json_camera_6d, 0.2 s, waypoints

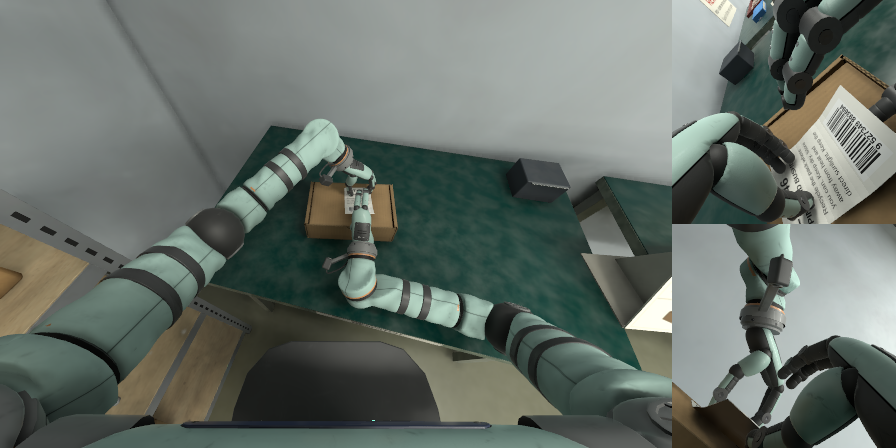R 61 -48 566, 11 -53 84, 5 -84 -54, 53, tips 13 6 105, 18 72 105, 4 71 105. L 65 -90 636, 0 55 84, -99 10 -7, 30, tips 13 -18 105, 17 -61 105, 4 -60 105. Base. Head 0 49. Camera 1346, 0 -55 -83
{"right": {"position": [0.061, -0.048, 0.566], "rotation": [-0.993, -0.100, 0.066, 0.049, -0.841, -0.539], "gripper": 0.053, "thumb": [0.013, 0.006, 0.105], "index": [0.018, 0.072, 0.105], "middle": [0.004, 0.071, 0.105]}, "left": {"position": [0.065, -0.090, 0.636], "rotation": [0.125, 0.829, -0.545, -0.992, 0.105, -0.068], "gripper": 0.030, "thumb": [0.013, -0.018, 0.105], "index": [0.017, -0.061, 0.105], "middle": [0.004, -0.060, 0.105]}, "base": [0.000, 0.000, 0.000], "head": [0.001, 0.849]}

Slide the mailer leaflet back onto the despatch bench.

{"right": {"position": [0.061, -0.039, 0.559], "rotation": [-0.993, -0.101, 0.066, 0.049, -0.840, -0.541], "gripper": 0.062, "thumb": [0.013, 0.002, 0.105], "index": [0.018, 0.077, 0.106], "middle": [0.004, 0.076, 0.105]}, "left": {"position": [0.065, -0.086, 0.639], "rotation": [0.124, 0.827, -0.548, -0.992, 0.102, -0.071], "gripper": 0.033, "thumb": [0.013, -0.017, 0.105], "index": [0.018, -0.061, 0.105], "middle": [0.003, -0.065, 0.107]}, "base": [0.000, 0.000, 0.000], "head": [0.001, 0.849]}
